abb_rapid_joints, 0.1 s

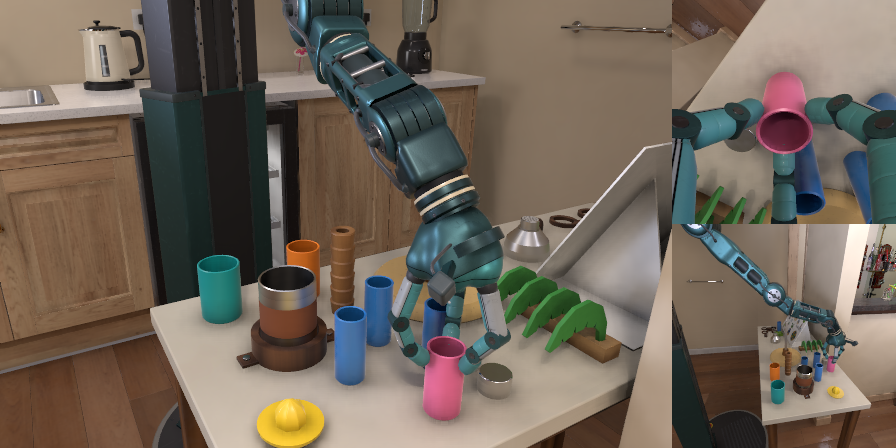R joints 30 40 34 21 -37 148, 574 -255 860, 0 0 -100, -98 18 0, 36, tips 0 -26 152, 23 13 152, -23 13 152. Torso joints 801. Base. Camera 795 -721 1202, -58 73 -37, 78 63 0
MoveAbsJ [29.8,40.1,33.6,21.0,-37.2,147.8], vmax, fine, tool0;
g_MoveTo 36.5;
Set_thumb [0.0,-26.1,151.7];
Set_index [23.2,13.4,151.8];
Set_middle [-23.1,13.4,151.9];
Set_torso [801.1];
Set_base [0.0,0.0,0.0];

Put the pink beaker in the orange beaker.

MoveAbsJ [29.8,38.0,40.9,19.0,-42.0,150.4], vmax, fine, tool0;
g_MoveTo 21.8;
Set_thumb [0.0,-14.0,147.1];
Set_index [8.7,4.5,145.2];
Set_middle [-8.4,4.8,145.1];
